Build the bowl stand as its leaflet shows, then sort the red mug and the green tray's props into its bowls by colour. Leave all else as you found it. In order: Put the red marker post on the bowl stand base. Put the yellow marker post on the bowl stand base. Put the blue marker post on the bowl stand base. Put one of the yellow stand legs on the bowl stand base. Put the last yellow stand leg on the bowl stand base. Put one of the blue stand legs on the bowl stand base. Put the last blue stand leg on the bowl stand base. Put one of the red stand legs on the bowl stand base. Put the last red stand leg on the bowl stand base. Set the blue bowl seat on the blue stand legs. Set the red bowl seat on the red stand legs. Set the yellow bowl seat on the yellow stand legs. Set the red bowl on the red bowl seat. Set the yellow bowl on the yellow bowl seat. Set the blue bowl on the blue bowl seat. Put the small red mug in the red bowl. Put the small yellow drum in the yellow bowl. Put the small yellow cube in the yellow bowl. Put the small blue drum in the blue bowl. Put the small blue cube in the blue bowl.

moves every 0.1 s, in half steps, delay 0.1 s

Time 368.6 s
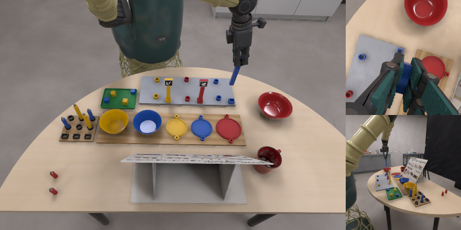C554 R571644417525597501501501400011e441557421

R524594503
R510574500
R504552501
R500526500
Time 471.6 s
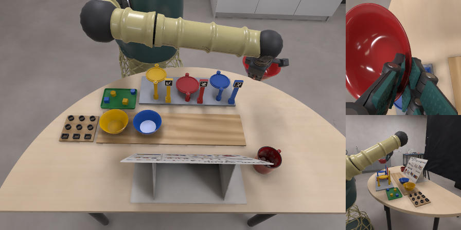C554 R581649413525587542458549424008e444591397

R399490534503482503500e413496494
R396498529502482502500e413502494
R395508522502482500500e411510493
R394514518502482500500e411516495
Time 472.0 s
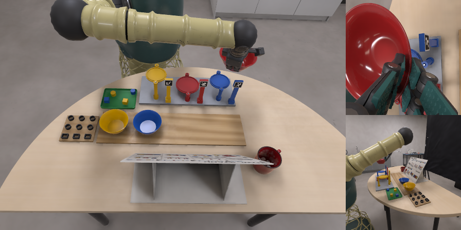C554 R559647419519587546468549419008e424591396

R397526515502484502500e413522496
R399536511502484502500e417526496
R405548506502484502500e421534495
R412560502500486500500e427538497
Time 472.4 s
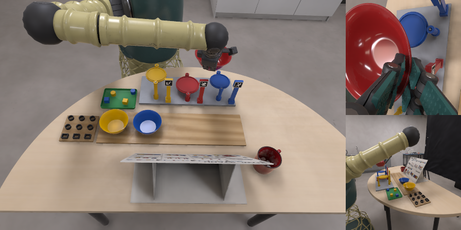C554 R537653422513587548478550416008e406596395

R425572498500488500500e440542495
R441578500502490502500e457542493
R461574500502494502500e475538493
R480566498e490532492
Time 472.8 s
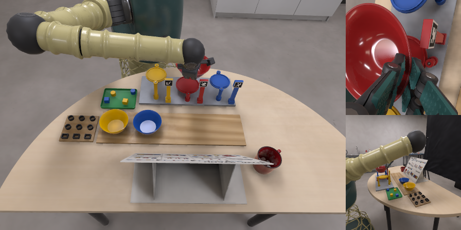C554 R522669422509587549484550415008e396605394

R490550498
R498534500
R500518502
R500506502500498500500
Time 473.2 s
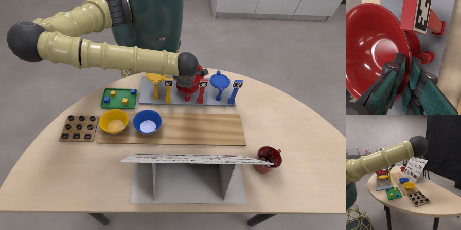C554 R520678421509587549484550415008e395608393

hold
hold
R505502495
R508508491
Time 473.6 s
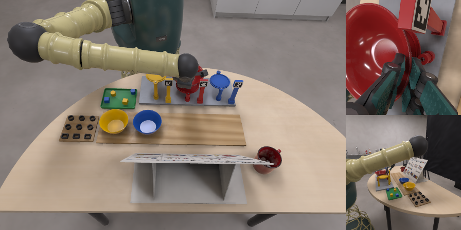C554 R520679421509587549485550415008e396608393

R506512493
R503514497
R500510500500502500500
R500508500500502500530
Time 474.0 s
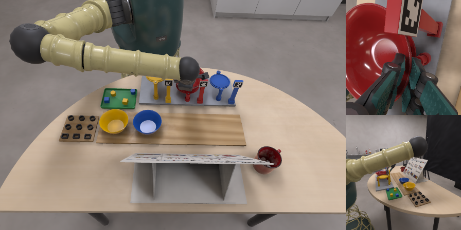C554 R521681420508587549485550415008e397609392

hold
hold
hold
hold
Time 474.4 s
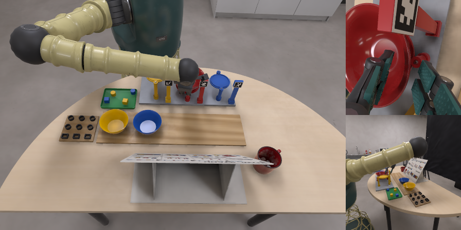C554 R521682420509587549485550415038e397609392

hold
R502472500e499492504
R500442500e494478509
R490416492496502501500e484464517
R478408481489504502500e472452527
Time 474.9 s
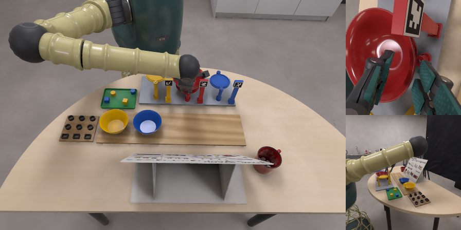C554 R521674420509587549484550415038e395605394

R457422462481510504500e456450535
R440448446474516509500e443456539
R429472442471518510500e436464540
R424492443469518510503e436474540
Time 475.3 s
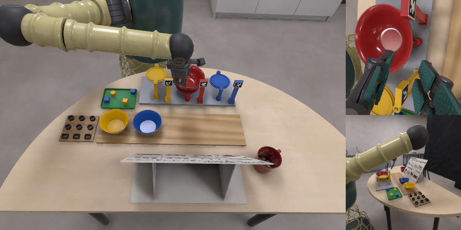C554 R510659410509594534475535410038e383596402

R421508448469518512500e439480538
R419516456468518514500e441488534
R416522462468520516500
R415528465470520516500
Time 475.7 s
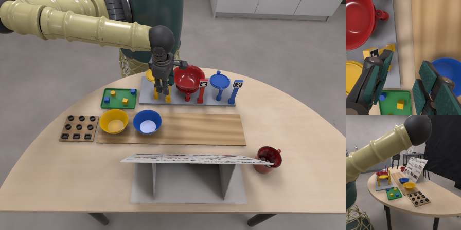C554 R493661399505599510460511409041e369593410

R412534471470518516500e448500532
R409540478470518518500e449510528
R407546486472518518500e453512527
R408548490473518519500e458512526
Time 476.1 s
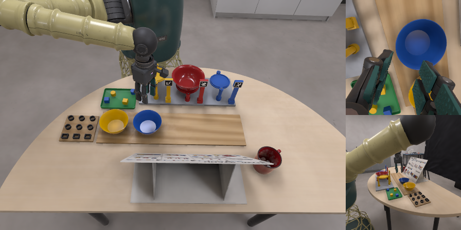C554 R473668393493599489448487416041e357594417

R411554495475518519500e463516521
R420556499478516518500e470518514
R445550500484512515500e483516503
R469538502492506510500
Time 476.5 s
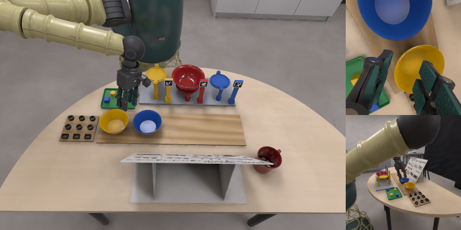C554 R455680392479594474441467427041e350598420

R487522503497502505500
hold
hold
hold
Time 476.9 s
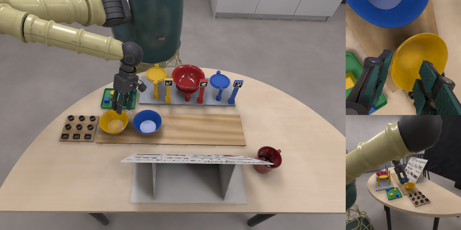C554 R452683393476593472441463429042e350599420

hold
R500500500
R500512498
R501530496498500500500
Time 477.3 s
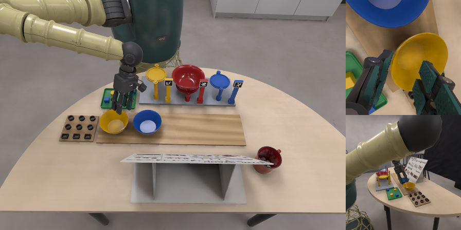C554 R453684392476593472441463429041e350599420

R501542496
R500546498e507518485
R502538498e507518485
R502524500
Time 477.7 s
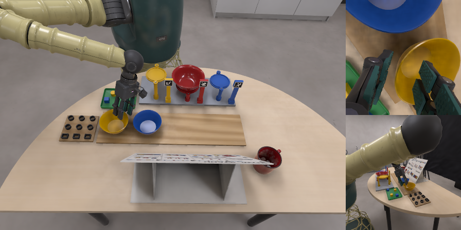C554 R453694392476593471441463429041e352602416

R500510500
hold
hold
R502498500500500500460
hold
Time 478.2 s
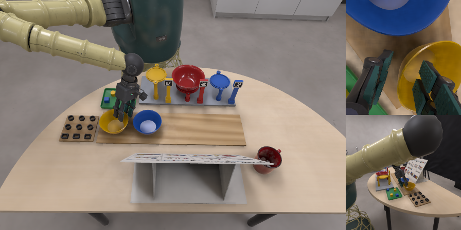C554 R453695392476593471441463429042e352603416

hold
hold
R500500502
hold
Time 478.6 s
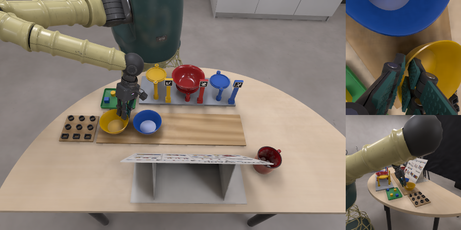C554 R453695392476593471441463429008e352603416

hold
hold
R500486500
R500470500
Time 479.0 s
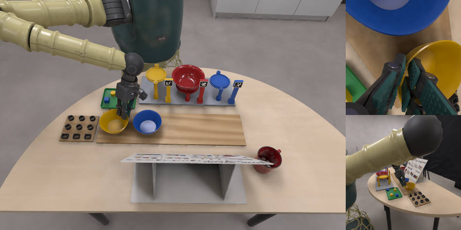C554 R453694392476593471441463429008e352602417

R500456500
R502448502e493484515
R505436505e494480517
R508428510e499474516
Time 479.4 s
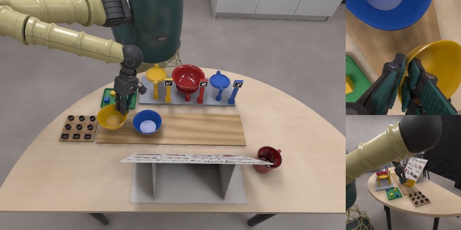C554 R453683392476593471440463429008e350599420

R519422525e512462513
R534424542e525450507
R547434557e542444503
R555446569e553440499
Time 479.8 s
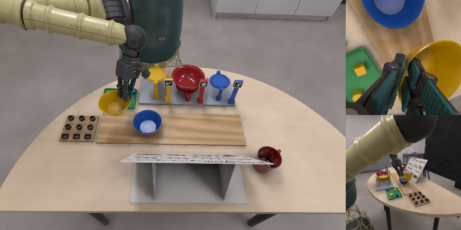C554 R459667400476593471440462429008e355589422

R559462576e562440495
R563472579e571440493
R564480581e579440492
R564486581e583442493
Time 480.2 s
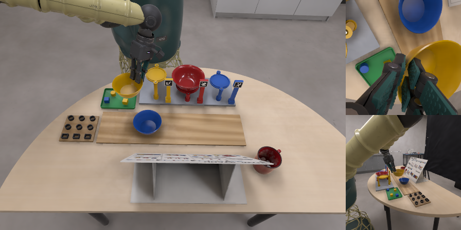C554 R472660417476592471441462429008e370576421

R566492582e589446495
R566498582e595450498
R563506579e597454498
R559510576e597458498
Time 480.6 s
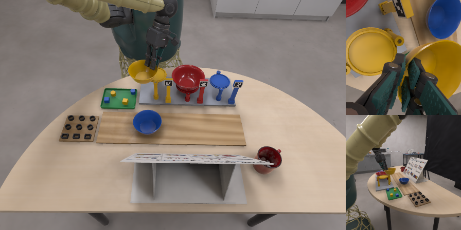C554 R486659435475592471441462429008e391564421

R551516566e586468498
R540520552e572480499
R524524532e550492496
R511522515e528500492
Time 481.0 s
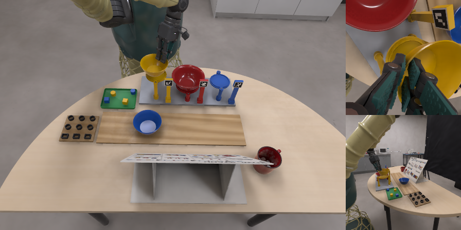C554 R494663446475592471441462429008e407559421

R505514505e512504492
hold
hold
R500500500
hold
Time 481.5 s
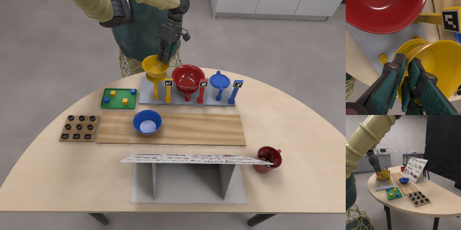C554 R494665447476593471440463429008e408559420

R502506500
R502510500498500500500
R500514500
R500514500
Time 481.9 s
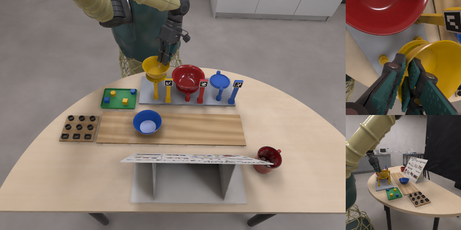C554 R495667447476593471440462429008e410559420

R500512500
R500508500500500500530
hold
hold
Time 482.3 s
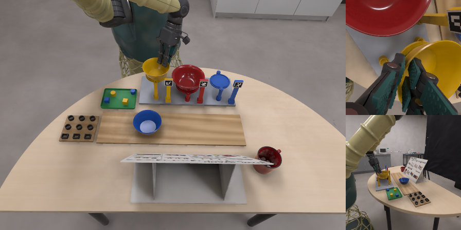C554 R494669446476592471440462429026e411560419

hold
hold
hold
R502472500e482496506
R501444494e464492515
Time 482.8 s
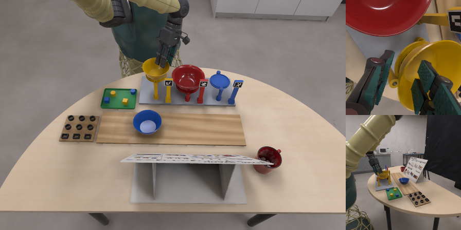C554 R494668446476593471441462429038e409559420

R496436462500504500500e446498513
R491444427500508500503e438512503
R488460401502510500500e440524493
R488474393500510502500e452528488
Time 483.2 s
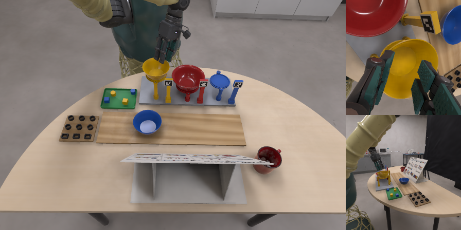C554 R494656436475593472438463431041e397562421

R487490389500510502500e465530484
R489504389500510502500e473532482
R489520391498510502500e483536476
R489538397498508500500e489538473
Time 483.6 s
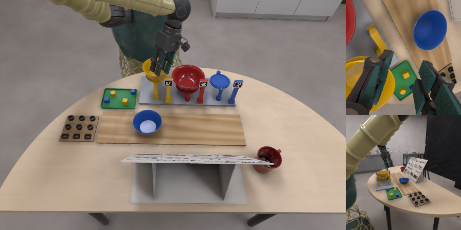C554 R491654412473593475433463436041e390569416

R491562410498506500500e500538469
R493580427498506502500e510542465
R497592448498504502500e516544463
R498594469498502500500e517540467
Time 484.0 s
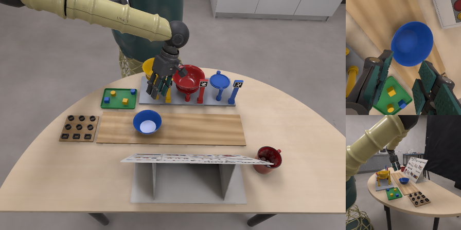C554 R489668394471593477429463440041e391579409

R499580485e516532473
R501558496e510522482
R502530500e506512491
hold
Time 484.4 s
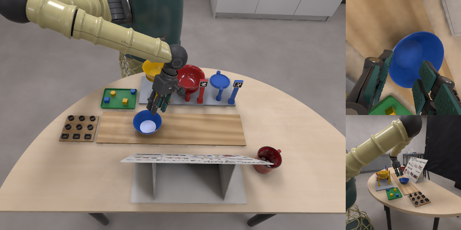C554 R489683391471593477429463440041e394584405

R500500500
hold
R500504500
R502518498
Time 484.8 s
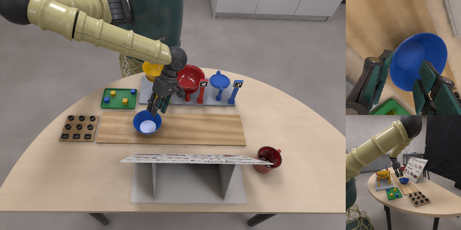C554 R489684391471593476429463440041e394584405

R503536497
R503546497e512520484
R500544498e510522484
R500532500e506516489
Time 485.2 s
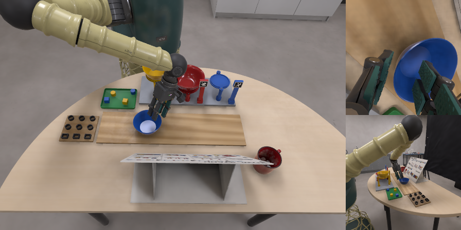C554 R489693390471593476429463440041e397588402

R502516502
hold
R500500500
R500500500500500500460
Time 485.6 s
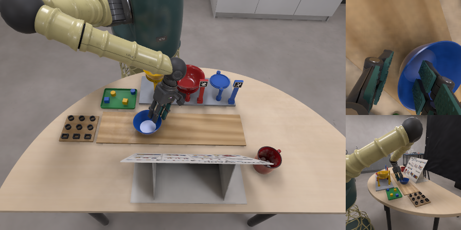C554 R489695390471593476429463440041e397588401

hold
hold
hold
hold
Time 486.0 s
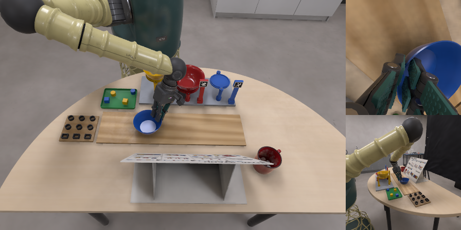C554 R489695390471593476429463440008e397588401

hold
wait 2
R500486500
R500470500
R500454500e487482514
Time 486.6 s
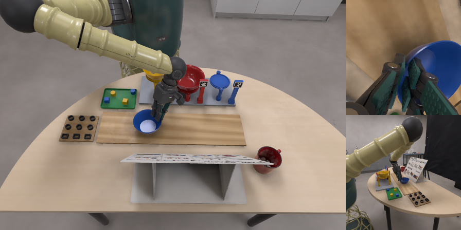C554 R489692390471593476429463440008e396587402

R502444502e484480515
R503434503e486474519
R507424506e491468523
R518414512e501460525
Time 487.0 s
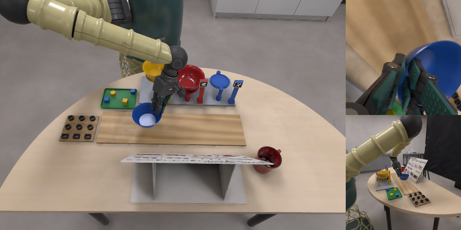C554 R490678391472593476429463440008e393581406

R530410521e515456524
R545414530e532456521
R556422536e545456518
R566434543e560458517
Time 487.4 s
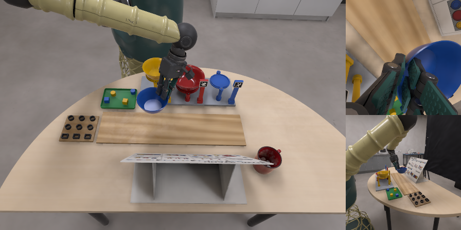C554 R499660397471593476429463440008e399572411

R575442549e570460515
R581454552e577466514
R583464553e581468513
R584472555e585472514
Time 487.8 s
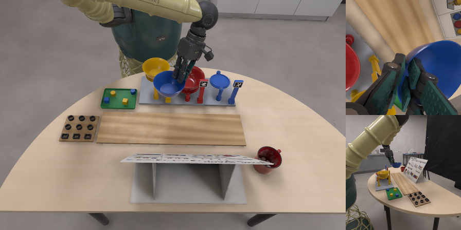C554 R516649408471593476429462440008e416564414

R586478557e587476515
R588486558e589484515
R588494558e593488516
R588502558e594492518
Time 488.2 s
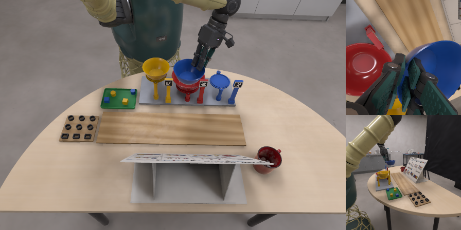C554 R535646420471593476429462440008e436560418

R588508558e594496518
R586516555e594502518
R584524555e594506518
R582536554e594514518
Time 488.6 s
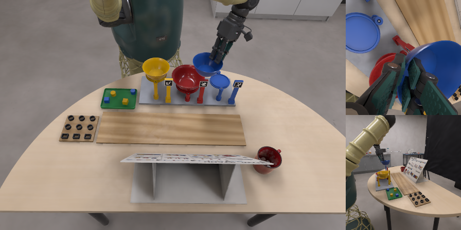C554 R553649433470593476429462440008e457560422

R579546552e592520518
R570558544e585526514
R558566537e576530510
R538568524e557530502
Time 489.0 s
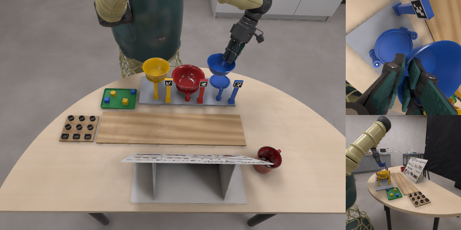C554 R569661443470592476429462440008e476565426

R522562513e537526498
R509548506e522520494
R502534502e511514494
R498518500
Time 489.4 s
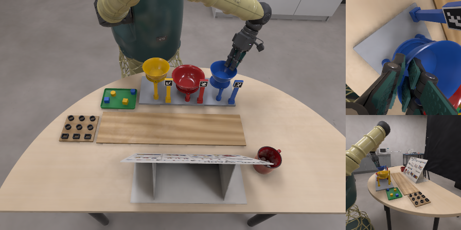C554 R572672445471593476429462440008e482570425

hold
R500500500
hold
R500500500
R500504500
